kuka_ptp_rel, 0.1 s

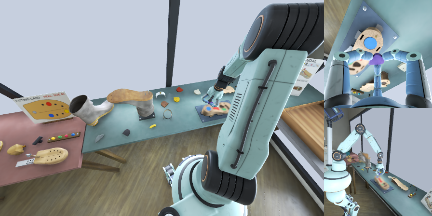R joints 41 29 112 10 34 -49, 332 -302 91, 1 1 -100, 100 -1 1, 25, tips 0 -21 132, 17 10 132, -18 9 132. Torso joints 280. Base. Camera 37 183 717, 51 -21 -84, -38 -93 0

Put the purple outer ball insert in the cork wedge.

PTP_REL {A1 2.45, A2 2.12, A3 -2.42, A4 0.44, A5 0.34, A6 -0.82}
GRIP(21.9)
